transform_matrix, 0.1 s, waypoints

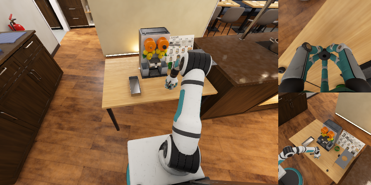R 639 -219 61, 2 -2 -100, 99 -11 2, 26, tips 0 -22 145, 21 -6 145, 12 17 145, -12 17 145, -20 -7 145. Base. Head -9 52. Camera 18 174 823, 61 -9 -78, -15 -99 0
matrix: 0.107 0.994 0.020 0.639 0.994 -0.107 -0.016 -0.219 -0.014 0.022 -1.000 0.061; gripper: 0.026; thumb: 0.000 -0.022 0.145; index: 0.021 -0.006 0.145; middle: 0.012 0.017 0.145; ring: -0.012 0.017 0.145; little: -0.020 -0.007 0.145
base: 0.000 0.000 0.000
head: -0.150 0.900

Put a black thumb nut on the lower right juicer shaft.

matrix: -0.030 0.996 0.087 0.648 0.997 0.035 -0.062 -0.221 -0.065 0.085 -0.994 0.069; gripper: 0.013; thumb: 0.000 0.000 0.132; index: -0.008 0.001 0.126; middle: -0.005 -0.008 0.125; ring: 0.004 -0.007 0.126; little: 0.009 0.004 0.125
base: 0.000 -0.001 0.000
